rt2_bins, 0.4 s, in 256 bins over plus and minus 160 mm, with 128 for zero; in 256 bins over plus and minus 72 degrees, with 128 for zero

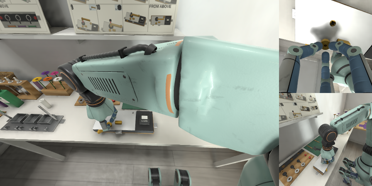R 293 362 85, 0 0 -100, -22 -97 0, 16, tips 0 -16 147, 14 8 147, -13 8 146. Base. Head 3 45. Camera 104 214 468, 70 3 -71, 5 -100 0

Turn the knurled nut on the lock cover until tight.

0 128 128 127 128 128 210 227 128 128 128 128 128 128 128 128 128 128 128 128 128 128
